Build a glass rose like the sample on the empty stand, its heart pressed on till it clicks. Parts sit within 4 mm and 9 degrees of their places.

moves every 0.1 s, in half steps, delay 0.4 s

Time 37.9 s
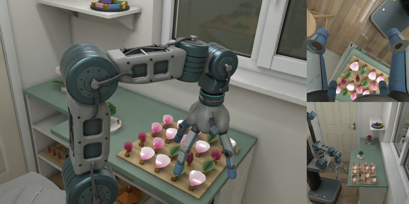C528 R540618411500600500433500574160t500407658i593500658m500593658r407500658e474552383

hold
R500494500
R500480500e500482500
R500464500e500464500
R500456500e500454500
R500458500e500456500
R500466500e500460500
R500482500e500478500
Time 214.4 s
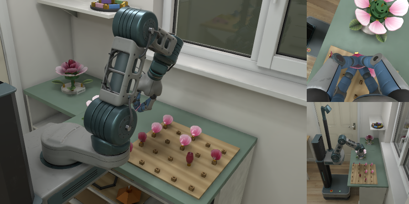C528 R490642520467592522587521545003t500491657i510500658m500513657r486500657e490545451

R447490523503564500500i467499474r531499479
R447492523503564500500i467499474r531499479
R446494521501564502500i467499474r531499479e481500494
R446496521500562500500i467499474r531499479
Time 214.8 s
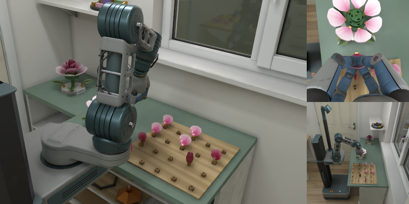C528 R480639526481592535598520500003t500491657i510500658m500513657r486500657e481542443

R445496520502560499500i467499474r531499479
R445496522502552499500i467499474r531499479
R446500521502542499500i467499474r531499479
R450512519502530499500i467499474r531499479
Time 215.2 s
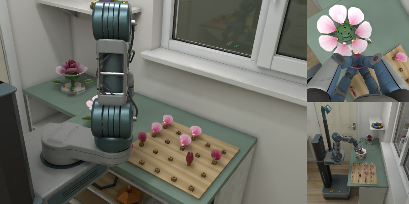C528 R470638530499591541587521456003t500491657i510500658m500513657r486500657e477541442

R457526516500518500500i467499474r531499479
R471534511i467499474r531499479
R485534506i467499474r531499479
R496530501i467499474r531499479
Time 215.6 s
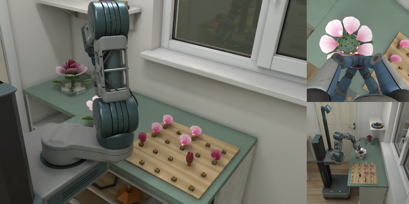C528 R460638534511591541571521433003t500491657i510500658m500513657r486500657e474542449

R500520500i467499473r531499479
R500510500i466499473r531499479
Ri466499473r531499479
Ri466499473m501472481r531499479
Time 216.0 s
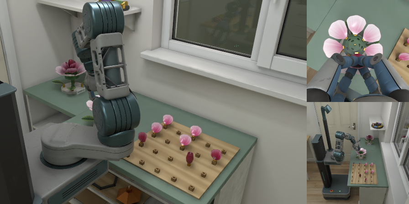C528 R455646537513591540567521429003t500491657i510500658m500513657r486500657e469544458

Ri466499473m501472481r531499479
Ri466499473m501472481r530499479
Ri466499473r530499479
Ri466499473r530499479
R500504500500502500500i466499473r530499479
R499510498i466499473r530499479
R499510498i466499473r530499479
R499508498i466499473m501472482r530499480
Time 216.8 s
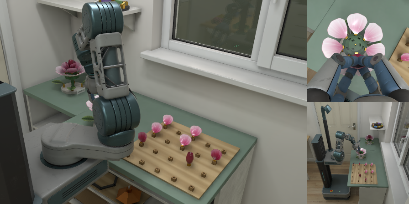C528 R455647537513591540567521429003t500491657i510500657m500513657r486500657e469544459

R500508500i466499473m501472482r530499480
R500506500i466499473m501472482r530499480
Ri466499473m501472482r530499480
Ri466499473m501472482r530499480
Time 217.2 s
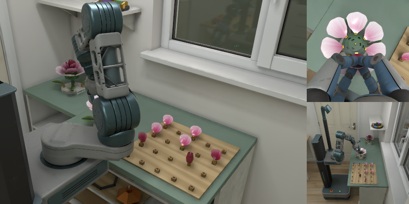C528 R455648536514591540567521429003t500491657i510500657m500513657r486500657e468545460

R500500500i466499473m501472482r530499480
Ri466499473m501472482r530499480
R500502500i466499473m501472482r530499480
R500506500502500499500i466499473m501472482r530499480
R500508500i466499473m501472482r530499480
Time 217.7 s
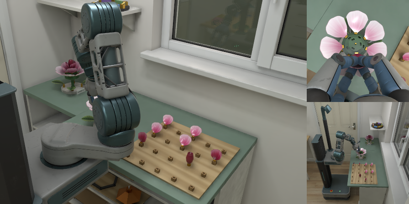C528 R455650536513591540567521429003t500491657i510500657m500513657r486500657e468545460

R500508500i466499473m501472482r530499480
R500508500500498500500i466499473m501472482r530499480
R500508500i466499472m501472482r530499480
R500506500i466499472m501472482r530498480
Ri466499472m501472482r530498480
